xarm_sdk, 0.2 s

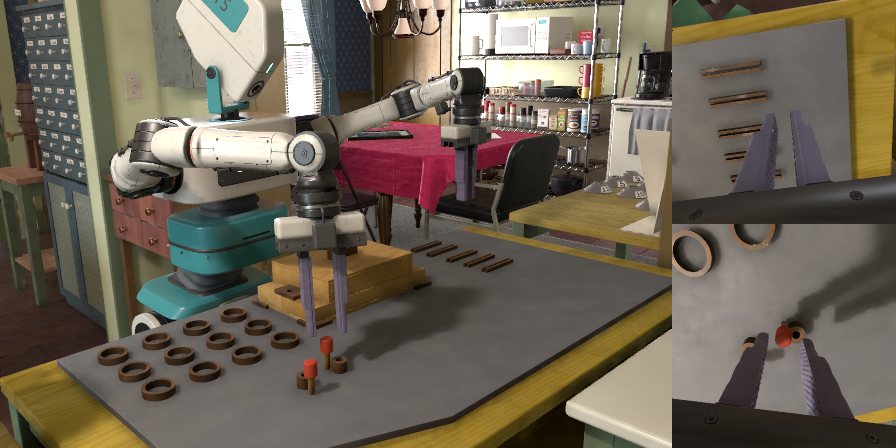R 650 -299 83, 13 -9 -99, 57 82 0, 35. L 471 360 138, 0 0 -100, 9 100 0, 16. Base. Camera 1308 -964 494, -66 70 -26, 73 68 -3
right.set_servo_cartesian([650.3, -299.4, 83.2, 179.9, 8.9, 145.0])
right.set_gripper_position(231)
left.set_servo_cartesian([471.0, 360.3, 137.6, 179.9, 0.1, 174.9])
left.set_gripper_position(105)
base.move(0.0, 0.0, 0.0)

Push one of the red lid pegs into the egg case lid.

right.set_servo_cartesian([650.0, -300.4, 64.2, 179.7, 8.8, 144.9])
left.set_servo_cartesian([471.2, 360.0, 137.5, 179.8, 0.1, 174.9])
